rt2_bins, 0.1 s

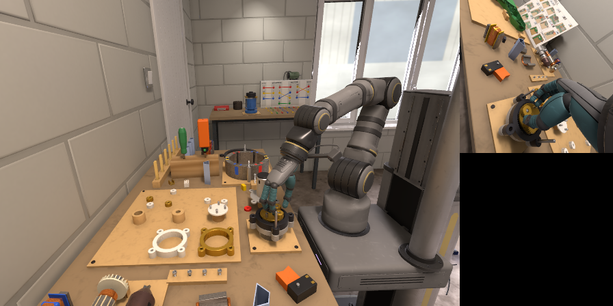R 306 156 88, 0 0 -100, 85 52 0, 27, tips 12 19 104, 21 59 105, 5 59 105. Base. Camera 418 614 383, -1 -94 -33, -100 2 -3

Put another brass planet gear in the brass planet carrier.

0 136 124 128 128 128 128 166 128 128 128 128 128 128 128 128 128 128 128 128
